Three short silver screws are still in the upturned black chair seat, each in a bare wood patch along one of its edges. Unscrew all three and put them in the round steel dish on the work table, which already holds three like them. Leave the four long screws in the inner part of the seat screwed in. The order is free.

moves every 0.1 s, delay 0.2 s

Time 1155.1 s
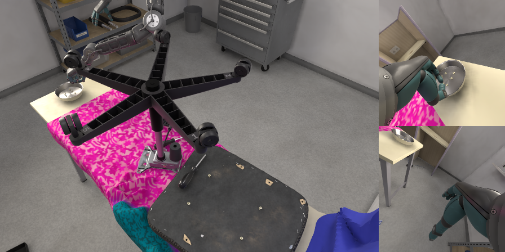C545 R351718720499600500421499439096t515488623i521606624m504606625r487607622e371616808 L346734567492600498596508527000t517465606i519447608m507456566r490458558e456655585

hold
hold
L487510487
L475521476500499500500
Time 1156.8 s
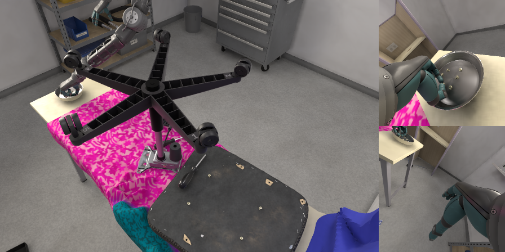C545 R351718720499600500421500439096t515488623i521606624m504606625r487607622e371616808 L336750558491600498596509527000t517465606i519447608m507456565r490458557e434653587

L500500500
hold
hold
hold
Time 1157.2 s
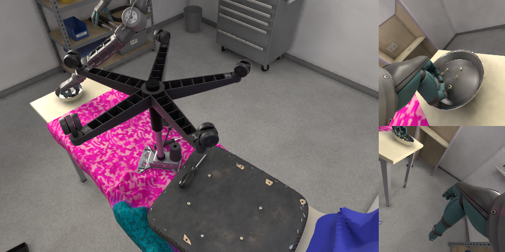C545 R351718720499600500421500439096t515488623i521606624m504606625r487607622e371616808 L336751558491600498596509527000t517465606i519447608m507456565r490458557e433653587

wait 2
L500499502i501504498
L499499503t500498499i500502499
L499499502t500501500i500499500
Lt500503500i499497500
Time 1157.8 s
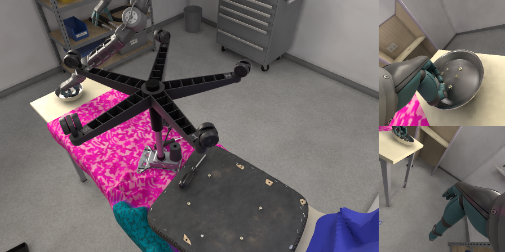C545 R351718720499600500421499439096t515488623i521606624m504606625r487607622e371616808 L336751558491600498596509527000t517465606i519447608m507456565r490458557e433653587

Lt500505502i500495500
Lt500504500i499492500m500501503r500501503
Lt500500499m500500506r500501505
Lt500498499i499496499r500501506
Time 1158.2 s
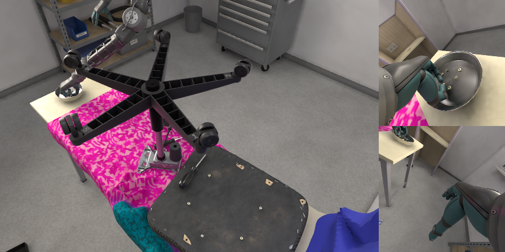C545 R351718720499600500421500439096t515488623i521606624m504606625r487607622e371616808 L336750558491600498596509527003t517468607i519444609m507456565r490458557e433653588

L500498500t500503499i499494499m499500506r500501505
L500489501t500504500r500501504
L501478501
L503469502m500500502
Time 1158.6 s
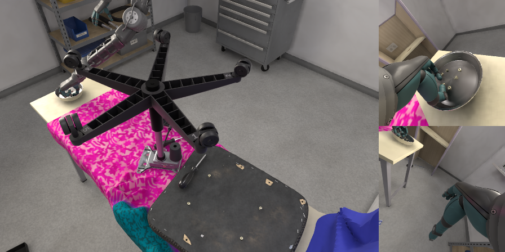C545 R351718720499600500421500439096t515488623i521606624m504606625r487607622e371616808 L336750558491600498596509527006t517468606i518438608m507456570r490459563e434653587

L507464503
L517469507500500499500
L527477510
L534483513
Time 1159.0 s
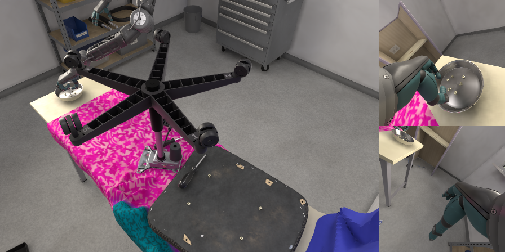C545 R351718720499600500421500439096t515488623i521606624m504606625r487607622e371616808 L337738559491600498596509528013t517473606i517433608m506457574r490460566e444653584

L535485513
L535486513
L534487513
L528490511
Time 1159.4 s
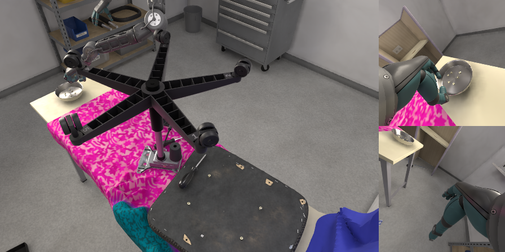C545 R351718720499600500421500439096t515488623i521606624m504606625r487607622e371616808 L350729564492600497596509528013t517473606i517433608m506456574r490460566e462653582

L520492507
L510496504
L503499501
hold
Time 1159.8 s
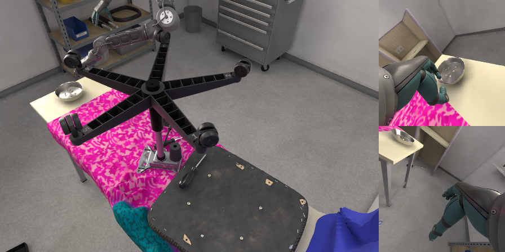C545 R351718720499600500421500439096t515488623i521606624m504606625r487607622e371616808 L362724568492600497596509528013t517473606i517433608m506456574r490460566e475650581

hold
hold
hold
L510496508t499512502i499488500
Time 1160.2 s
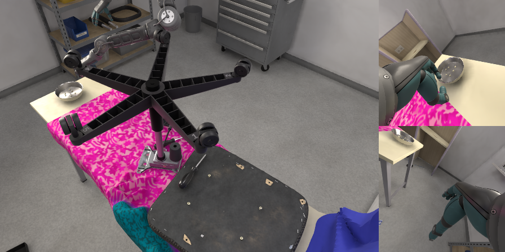C545 R351718720499600500421500439096t515488623i521606624m504606625r487607622e371616808 L363724568492600497596509528013t517473606i517433608m506456574r490460566e476649581

L520492516t497516510i498484510
L529490522500501500500t497517511
L532489524i499493507
L533487525t498504503i500496503
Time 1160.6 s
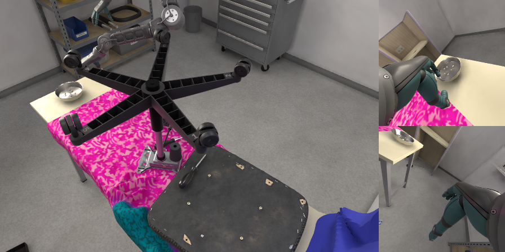C545 R351718720499600500421500439096t515488623i521606624m504606625r487607622e371616808 L369721573492600497596509528031t516485612i516420614m506456574r490460566e480648582

L533487526
L533487526t501500500i500498501
L532488525
L526490520
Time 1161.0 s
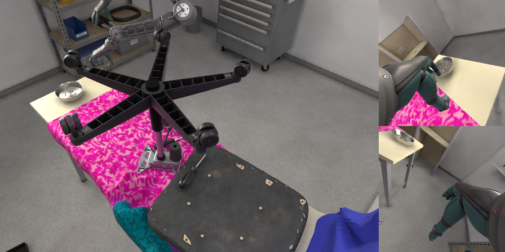C545 R351718720499600500421500439096t515488623i521606624m504606625r487607622e371616808 L383715584491600497596509527041t513491618i515414619m506456574r490460566e494643584

L519493515
L510497508
hold
hold
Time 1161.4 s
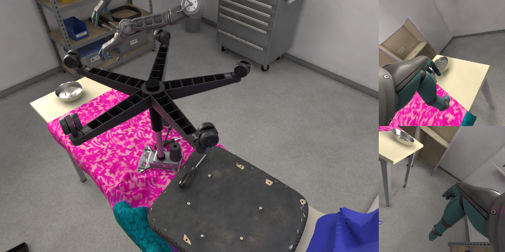C545 R351718720499600500421500439096t515488623i521606624m504606625r487607622e371616808 L392711591491600497596509527041t515491617i515414619m506456574r490460566e504636586

hold
L500500500
hold
hold
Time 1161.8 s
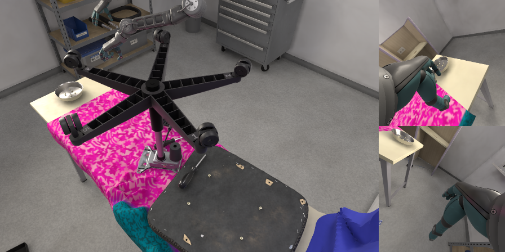C545 R351718720499600500421500439096t515488623i521606624m504606625r487607622e371616808 L393711592491600497596509527041t515491617i515414619m506456574r490460566e505636586

hold
hold
hold
hold
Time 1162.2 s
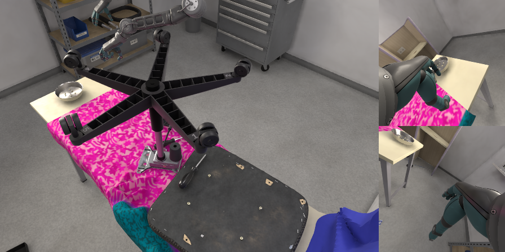C545 R351718720499600500421500439096t515488623i521606624m504606625r487607622e371616808 L393711592492600497596509527041t515491617i515414619m506456574r490460566e505635586

hold
hold
hold
hold
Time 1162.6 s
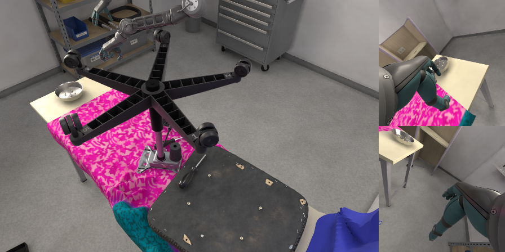C545 R351718720499600500421500439096t515488623i521606624m504606625r487607622e371616808 L393711592492600497596509527041t515491617i515414619m506456574r490460566e505635586

done
